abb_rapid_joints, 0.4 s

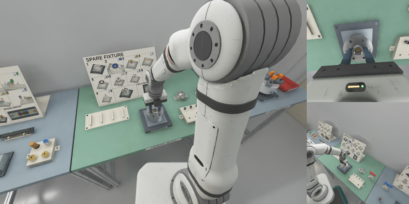R joints -21 12 128 0 41 4, 422 140 934, -1 0 -100, 29 -96 0, 38. Torso joints 462. Camera 1 150 1489, 65 0 -76, 0 -100 0
MoveAbsJ [-21.0,12.1,127.5,0.4,40.6,4.1], vmax, fine, tool0;
g_MoveTo 37.5;
Set_torso [461.7];

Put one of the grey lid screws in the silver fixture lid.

MoveAbsJ [-21.1,11.7,127.3,0.2,41.2,4.4], vmax, fine, tool0;
g_MoveTo 47.9;
